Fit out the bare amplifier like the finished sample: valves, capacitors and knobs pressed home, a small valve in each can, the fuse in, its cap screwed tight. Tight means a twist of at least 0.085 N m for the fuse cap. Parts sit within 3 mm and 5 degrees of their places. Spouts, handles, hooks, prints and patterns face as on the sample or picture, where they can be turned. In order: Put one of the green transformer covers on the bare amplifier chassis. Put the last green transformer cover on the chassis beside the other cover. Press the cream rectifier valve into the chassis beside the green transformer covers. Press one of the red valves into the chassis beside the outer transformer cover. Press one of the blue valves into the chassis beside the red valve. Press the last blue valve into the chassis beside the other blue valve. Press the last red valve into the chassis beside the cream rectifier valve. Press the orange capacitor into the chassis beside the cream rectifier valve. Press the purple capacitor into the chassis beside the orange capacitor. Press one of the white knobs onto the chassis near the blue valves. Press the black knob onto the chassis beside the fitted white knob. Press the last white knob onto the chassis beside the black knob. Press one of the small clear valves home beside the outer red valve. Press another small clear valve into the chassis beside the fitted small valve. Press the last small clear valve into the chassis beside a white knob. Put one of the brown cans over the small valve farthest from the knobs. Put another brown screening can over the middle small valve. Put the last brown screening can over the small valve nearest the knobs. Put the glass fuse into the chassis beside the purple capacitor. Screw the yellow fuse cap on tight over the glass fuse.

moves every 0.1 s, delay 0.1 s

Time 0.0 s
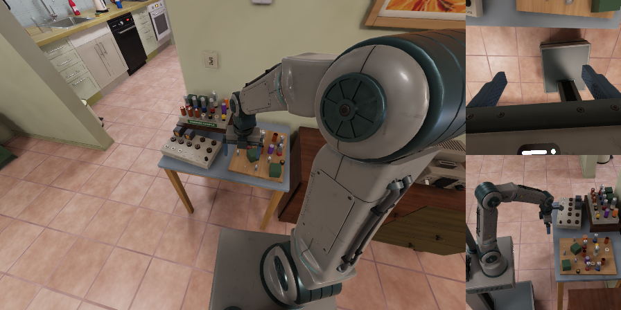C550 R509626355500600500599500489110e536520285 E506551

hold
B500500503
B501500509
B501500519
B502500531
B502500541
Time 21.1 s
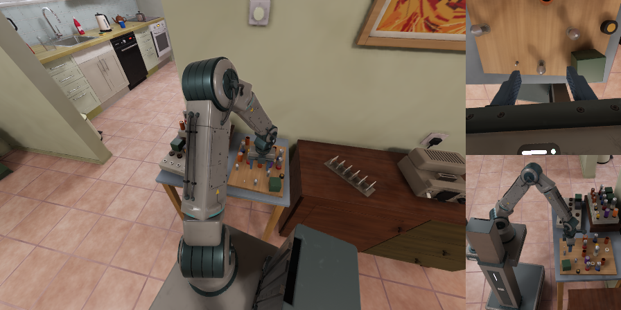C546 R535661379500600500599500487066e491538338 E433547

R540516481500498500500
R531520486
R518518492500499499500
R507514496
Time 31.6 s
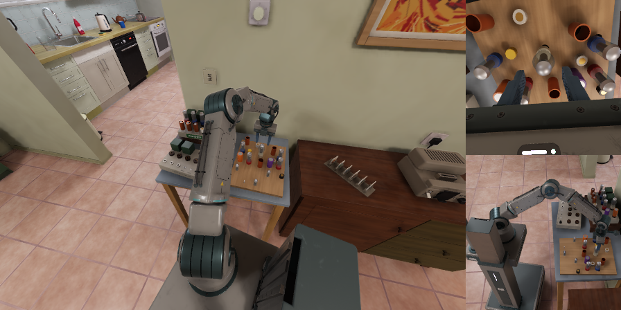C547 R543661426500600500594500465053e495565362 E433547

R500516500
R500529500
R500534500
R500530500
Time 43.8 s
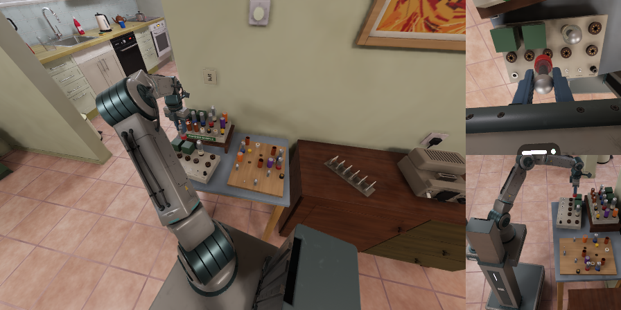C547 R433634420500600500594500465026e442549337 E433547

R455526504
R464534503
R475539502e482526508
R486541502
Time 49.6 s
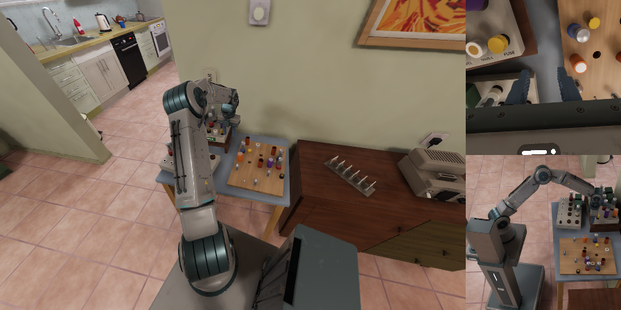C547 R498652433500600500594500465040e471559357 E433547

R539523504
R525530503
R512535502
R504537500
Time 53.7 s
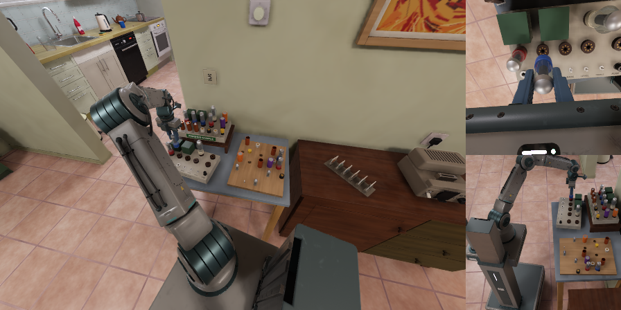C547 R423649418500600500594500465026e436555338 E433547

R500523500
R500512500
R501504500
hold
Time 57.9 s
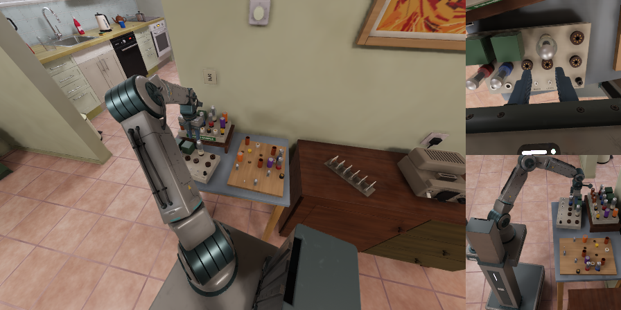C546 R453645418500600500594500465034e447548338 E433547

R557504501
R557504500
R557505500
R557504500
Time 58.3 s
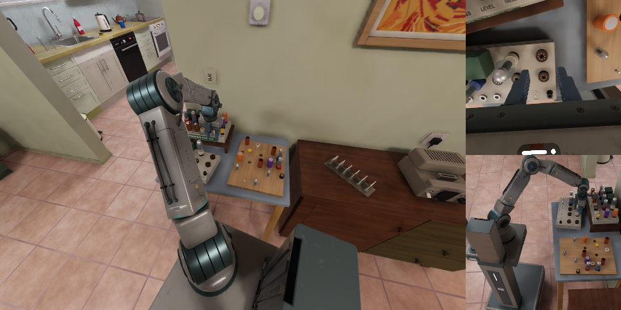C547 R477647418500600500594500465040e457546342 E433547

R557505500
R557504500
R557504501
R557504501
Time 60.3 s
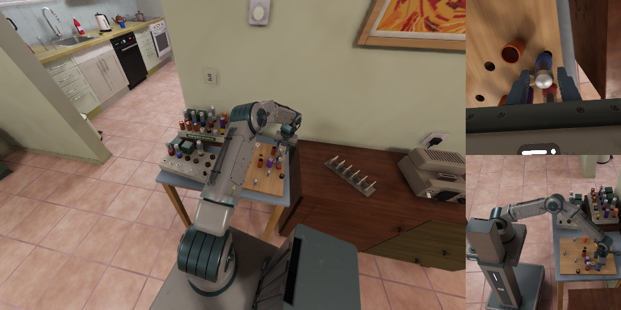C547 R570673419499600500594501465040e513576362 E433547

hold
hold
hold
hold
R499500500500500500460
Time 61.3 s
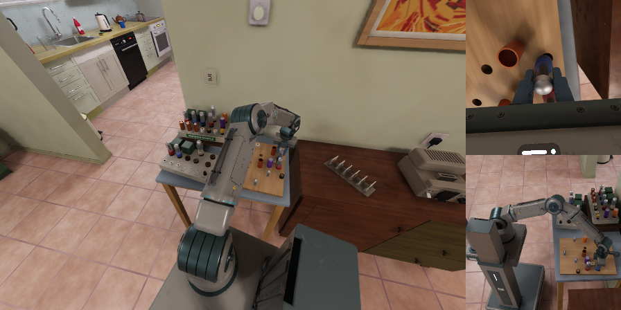C547 R570676419500600500594500465026e514578363 E433547

R496477500
R488465499
R476460498
R462463498
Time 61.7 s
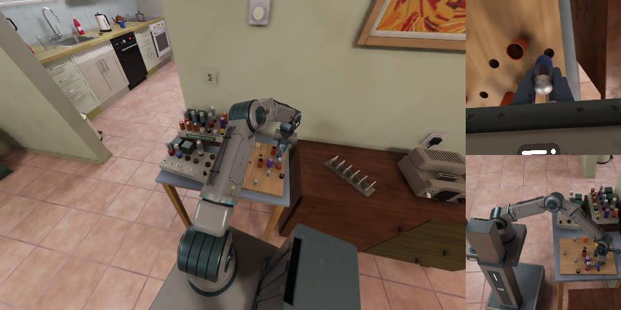C547 R568667419500600500594501465026e511572361 E433547

R451470498
R446477498e460472490
R445482497
R444485498
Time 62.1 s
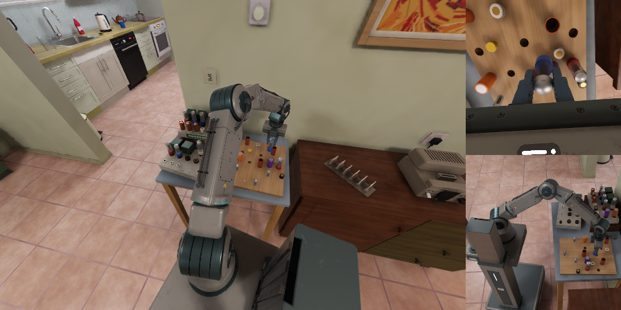C547 R550654418500600500594500465026e498559357 E433547

R443486498
R443486497
R443486497
R443486497
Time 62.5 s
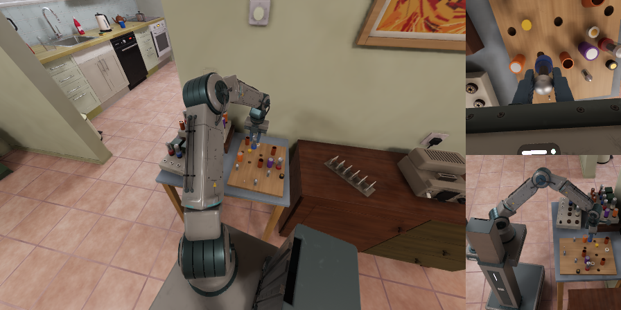C547 R526648417500600500594500465026e483550351 E433547

R443487497
R443487498
R443486498
R443486497
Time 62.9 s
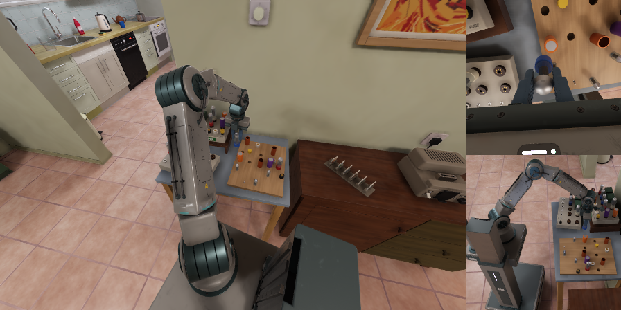C547 R503643416500600500594500465026e471544344 E433547

R443487497
R443487498e474496485
R443488498
R442490498
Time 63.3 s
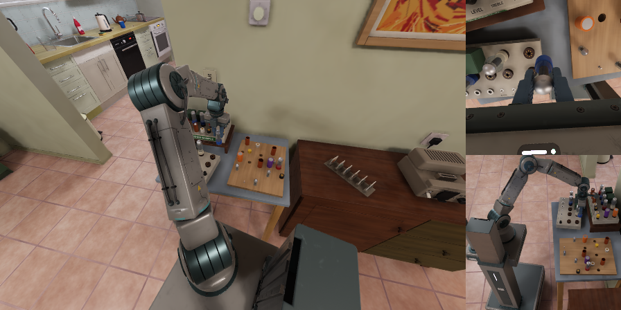C547 R479637415500600500594500465026e460541337 E433547

R443494497
R443499497
R445507497
R450515498
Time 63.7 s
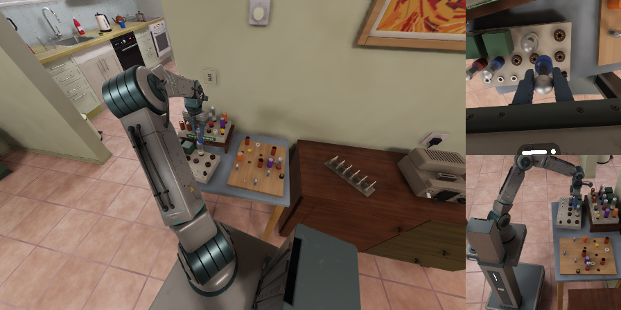C547 R456635414500600500594500465026e451541333 E433547

R460524499
R470532499
R480539499
R490542499
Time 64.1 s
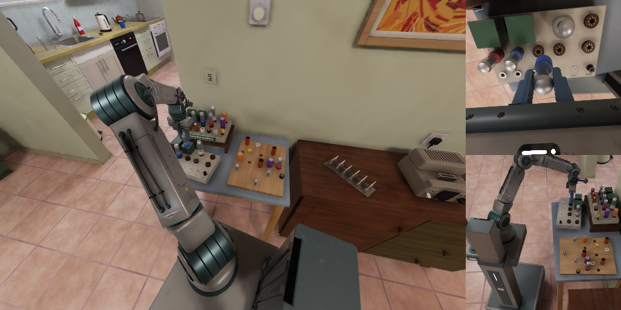C547 R438644413500600500594500465026e443547334 E433547

R497536500500500500500
R500525500
R500513500
hold
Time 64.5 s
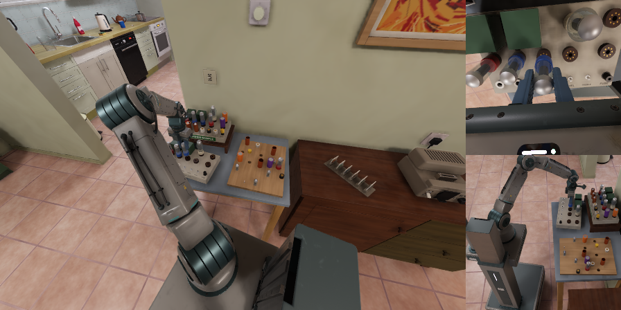C547 R436659413500600500594500465026e440553338 E433547

R500501499
hold
hold
R501503500
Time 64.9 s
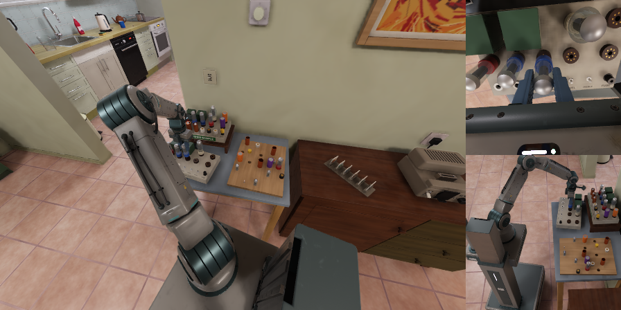C547 R436660413500600500594500465026e439553339 E433547

R501507500
R501511500
R500511500
R500509500
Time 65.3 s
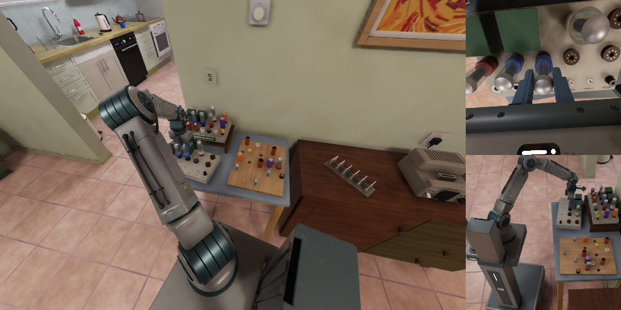C547 R436663413500600500594500465026e439555340 E433547

R500510500500500500500
R500510500
R500511500
R500513500
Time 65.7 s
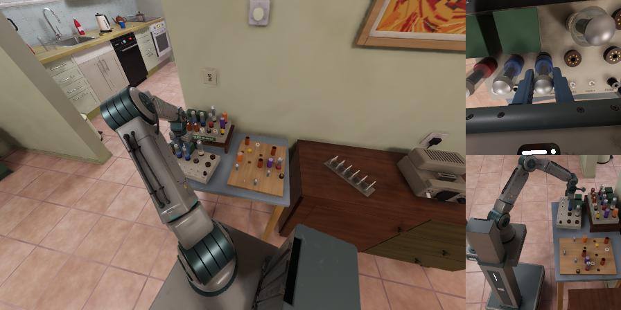C546 R436664414500600500594500465026e439555341 E433547

R500513500
hold
hold
R500508500
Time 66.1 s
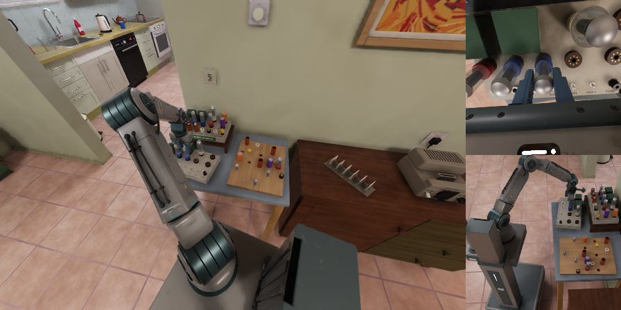C546 R435665414499600500594501465026e439556342 E433547

R500505500
R500502500
R500499500
R500498500
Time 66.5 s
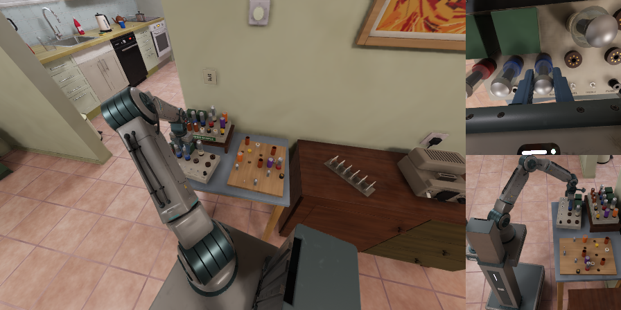C546 R436665413499600500594501465026e439555341 E433547

hold
hold
R500498500500500500510
R500498500500500500508
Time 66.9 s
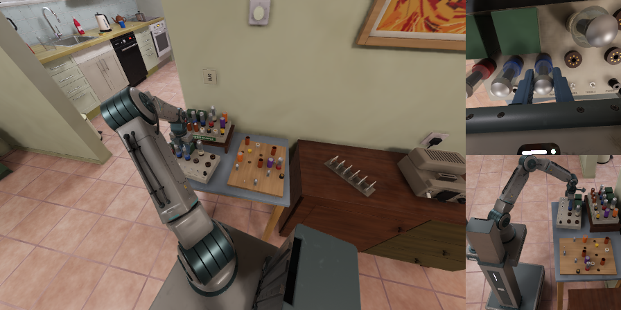C547 R436665413500600500594500465027e439556341 E433547

hold
hold
R500497500
R500490499
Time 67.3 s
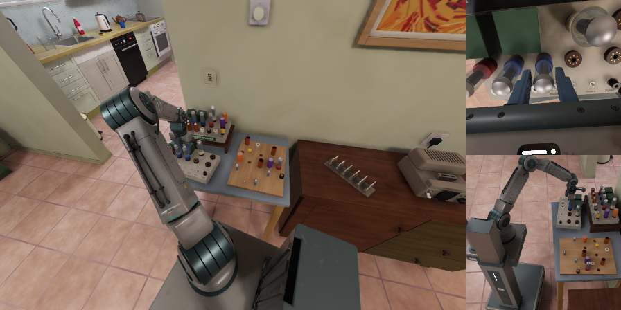C547 R436664413500600500594500465034e439555341 E433547

R500478500
R500466500
R504462500e504484487
R511466499
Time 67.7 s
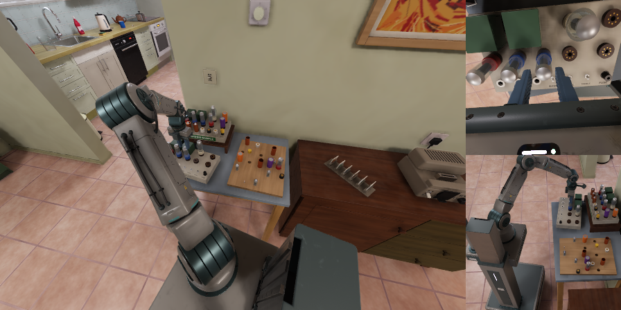C547 R436654413500600500594500465034e440552338 E433547

R524475498
R539484497
R550492496
R554498496
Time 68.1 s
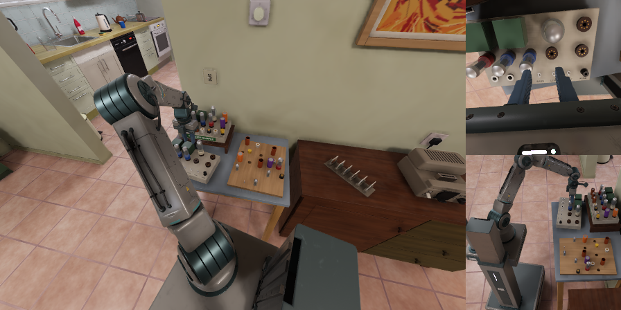C546 R448645412500600500594500465034e445545334 E433547

R555502496
R556504495
R556505496500500500506
R556505495
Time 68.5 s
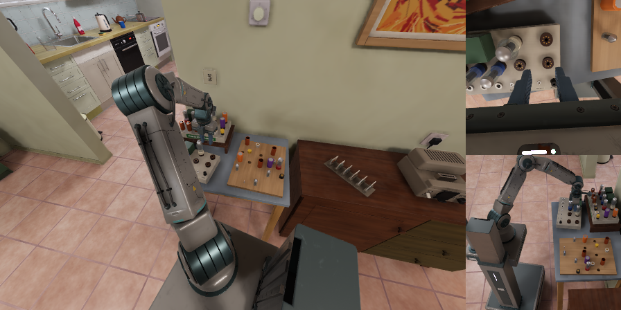C547 R470646410499600500594501465035e455542336 E433547

R555505496
R555504495
R555504496
R556505496
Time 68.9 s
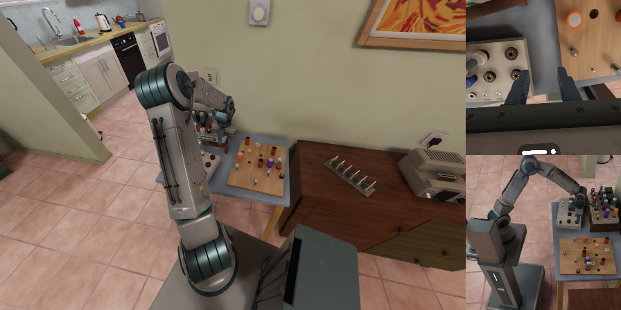C547 R493648409499600500594501465040e465541339 E433547

R556505496
R555505495
R555504495
R555505495e525510512
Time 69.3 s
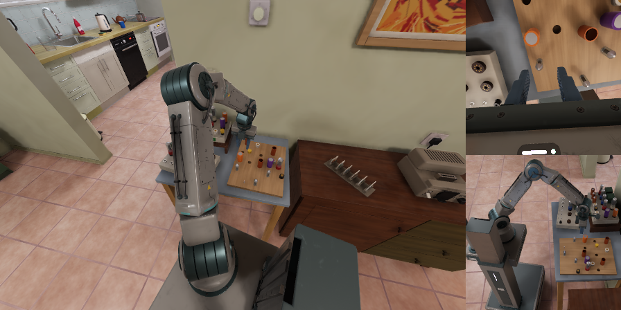C547 R516650407499600500594501465040e476543343 E433547

R556505496
R556505496
R556504496
R555506495
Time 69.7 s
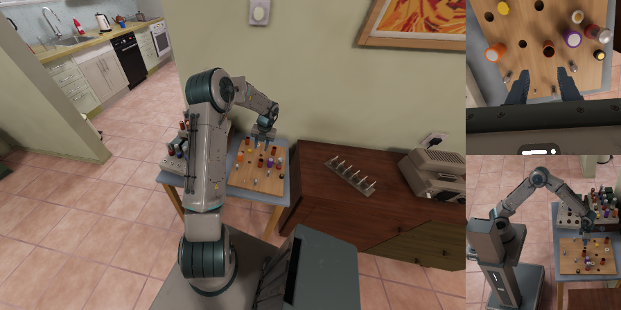C547 R539652405499600500594501465040e488547348 E433547

R553510496500500499500
R550516496
R540522496
R526529497
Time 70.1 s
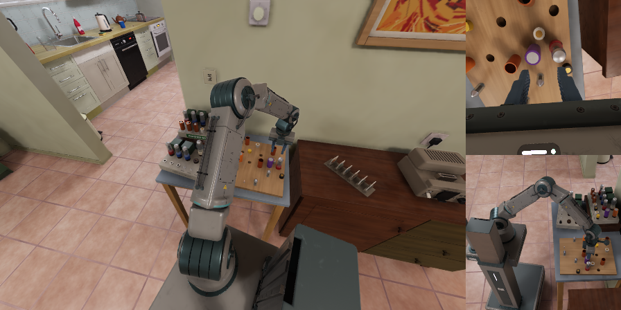C547 R561657403500600500594500465040e501554352 E433547

R512534499
R504537500
R501533500
R500524500
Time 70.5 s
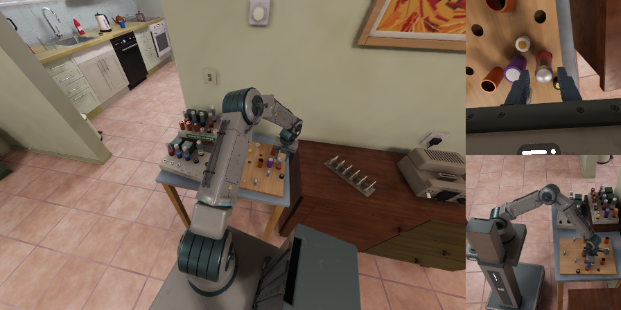C547 R566671403500600500594500465040e508562356 E433547

R500513500
hold
hold
hold
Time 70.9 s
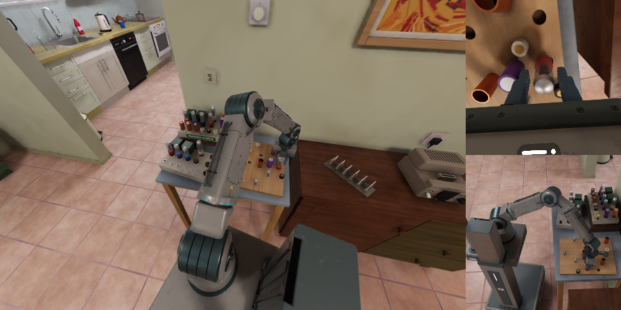C547 R566676403500600500594500465040e510565358 E433547

R500500500500500500460
hold
hold
hold
R500496500
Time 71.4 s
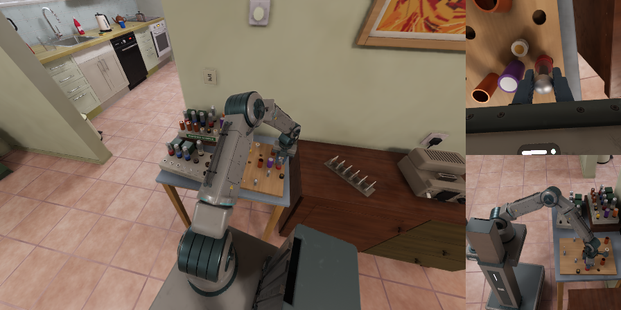C547 R566676403500600500594500465026e510565358 E433547

R500489500
R500476500
R499462500
R495455500
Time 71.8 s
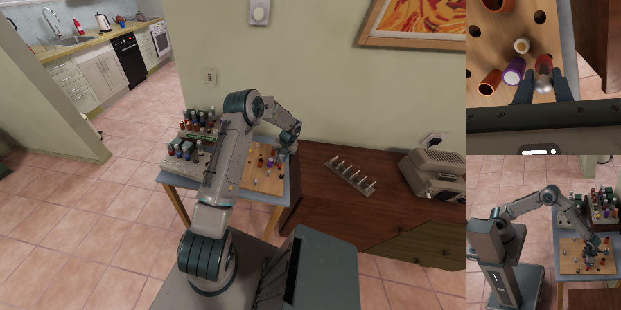C547 R566669403500600500594500465026e509563357 E433547

R486458500
R472466501
R459475502e468479489
R448484502
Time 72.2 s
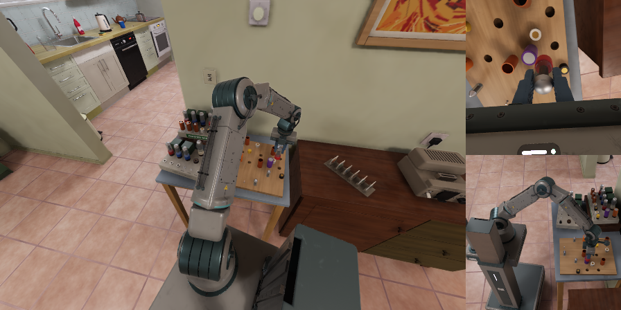C547 R558653403500600500594500465026e502553351 E433547

R444491503
R443496503
R443499502
R442500502
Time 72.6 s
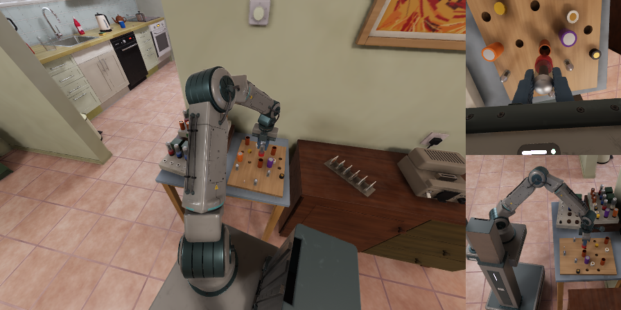C547 R535650404500600500594500465026e488546347 E433547

R443500503
R443501503
R443501503
R443500502
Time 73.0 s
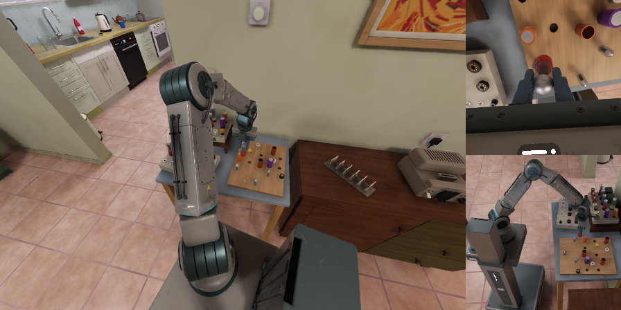C547 R511650405500600500594500465026e476542343 E433547

R443500502
R443501502
R443501503
R443501503e471503492
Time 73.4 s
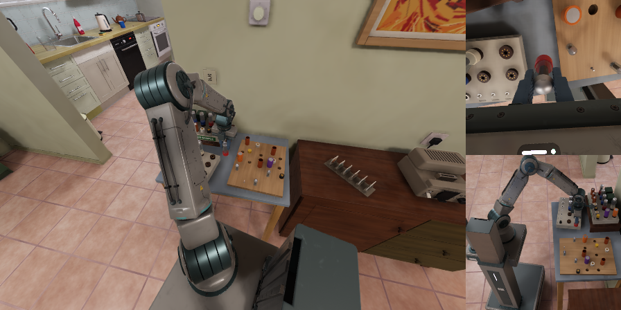C547 R488650406500600500594500465026e465541339 E433547

R443501503
R443502502
R444505502
R449510502
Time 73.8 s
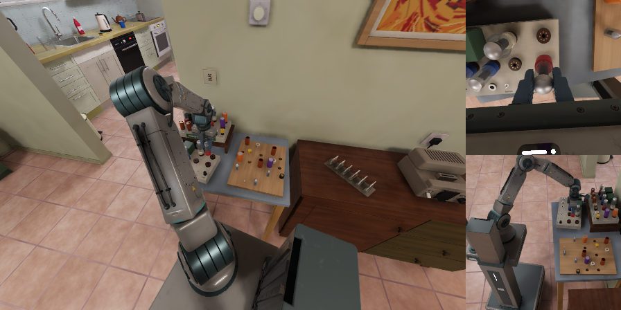C547 R464651407500600500594500465026e454542336 E433547

R457517502
R471519501
R486516501
R495510501
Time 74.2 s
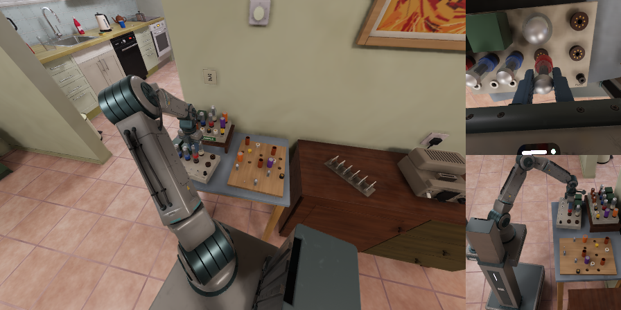C547 R449658408500600500594499465026e445547336 E433547

R499505500
hold
hold
hold
R501503500
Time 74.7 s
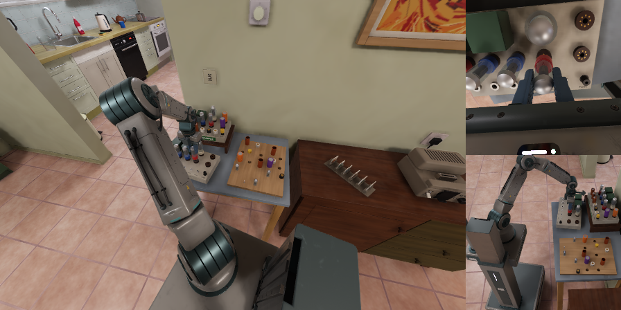C547 R448660408500600500594500465026e444548337 E433547

R501507501
R501510501
R500511501
R500509500
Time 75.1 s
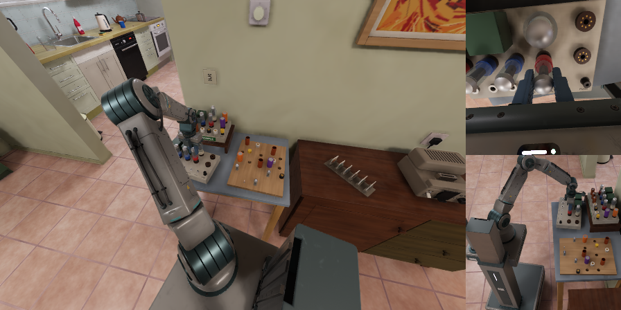C547 R448662408500600500594500465026e444550338 E433547

R501509500
R501509500
R500511500
R500513500
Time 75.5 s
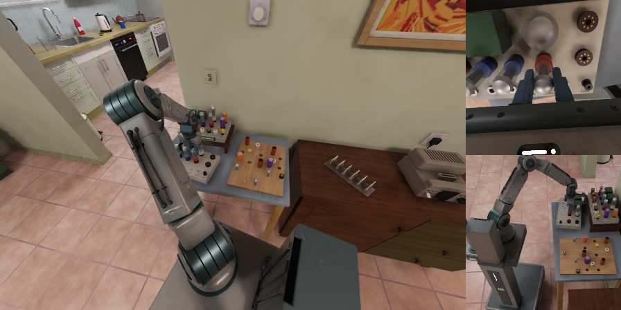C546 R448664409499600500594500465026e444551340 E433547

R500514500
hold
hold
R500508500
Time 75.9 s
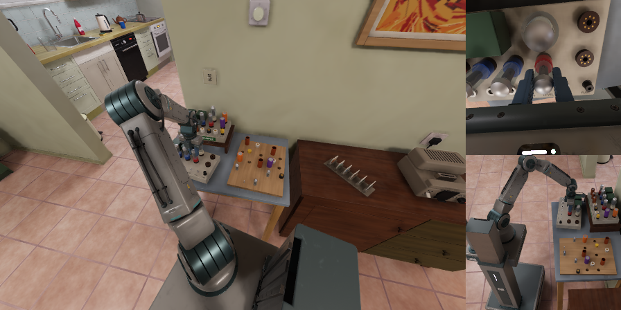C546 R448665409499600500594501465026e444551341 E433547

R500505500
R500502500
R500499500
R500498500
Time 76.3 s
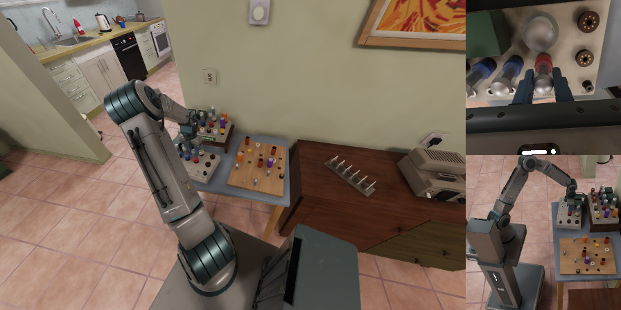C546 R448665408499600500594501465026e444551340 E433547

hold
hold
R500498500500500500510
R500498500500500500508
hold
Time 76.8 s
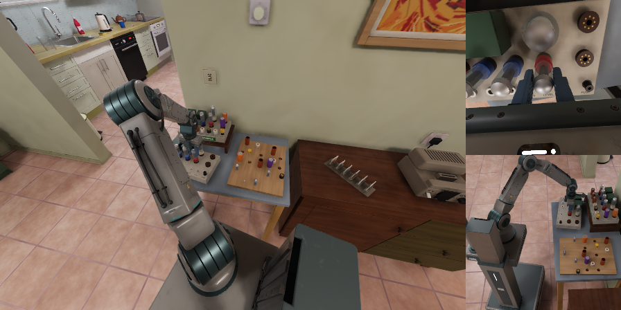C547 R448665408500600500594500465036e444551339 E433547

hold
R500497500
R501490500
R501479500
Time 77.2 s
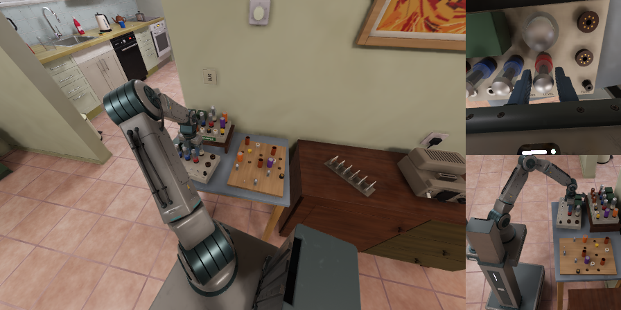C547 R448664408500600500594500465034e444550339 E433547

R501468500
R506464501
R515469502
R529480504
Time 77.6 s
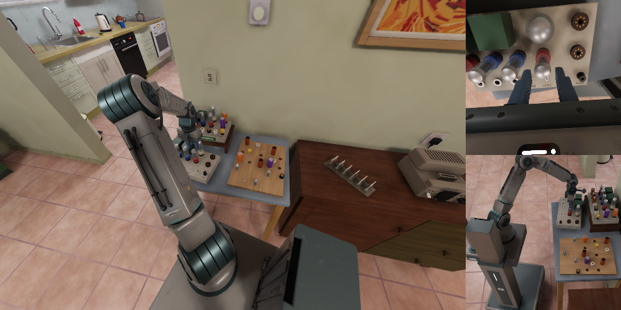C546 R449653408500600500594500465034e446545335 E433547

R542491506
R550501507
R552508507
R552513507500500500511
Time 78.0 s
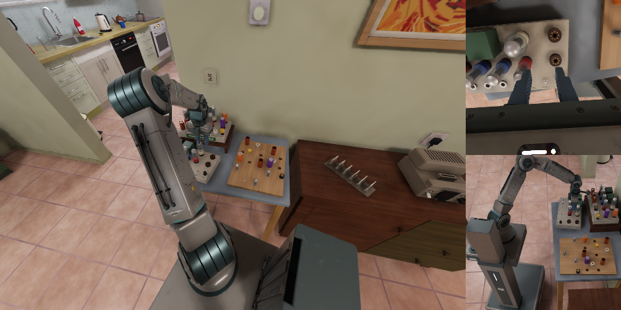C547 R465648411500600500594500465034e454543336 E433547

R552515508
R552516508
R551516507e520513520
R550518507
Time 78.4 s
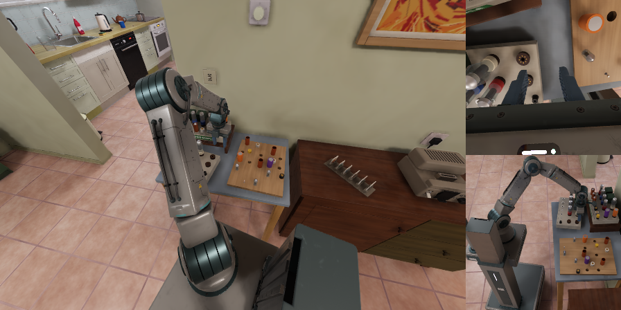C547 R486653414499600500594501465045e463546344 E433547

R548522507
R543527506
R532531505
R519533502
